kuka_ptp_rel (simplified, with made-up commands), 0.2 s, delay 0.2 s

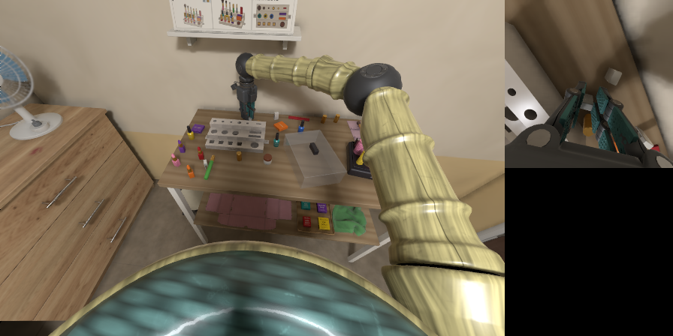R joints 100 0 69 58 -70 -78 5, 891 175 52, 1 0 -100, 75 -66 0, 21. Torso joints 519. Camera 126 13 582, 63 11 -77, 18 -98 0

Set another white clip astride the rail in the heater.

PTP_REL {A1 2.87, A2 1.85, A3 -1.07, A4 6.02, A5 -2.99, A6 4.21, A7 4.38}
GRIP(12.2)
